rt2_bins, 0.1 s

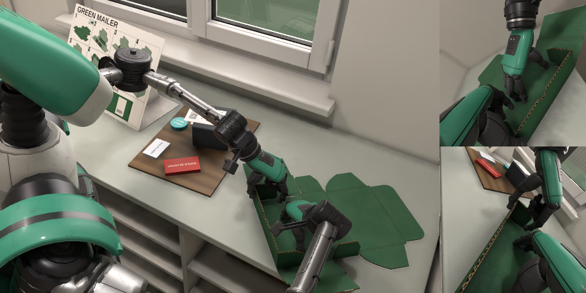R 555 -115 795, 2 3 -100, 21 98 3, 96, tips 15 -12 123, 21 104 125, 4 107 125, -13 106 122, -28 104 102. L 538 -11 834, -1 0 -100, -82 58 1, 36, tips 15 -11 124, 15 -79 125, 6 -44 74, -10 -40 66, -21 -39 60. Base. Camera 136 -596 1618, 31 68 -66, 91 -41 1

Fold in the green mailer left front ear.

0 128 128 128 128 128 128 0 128 128 128 128 128 128 128 128 128 128 128 128 128 128 128 126 130 140 128 129 117 167 128 127 128 128 128 128 128 128 128 128 128 128 128 128 128 128 128 128
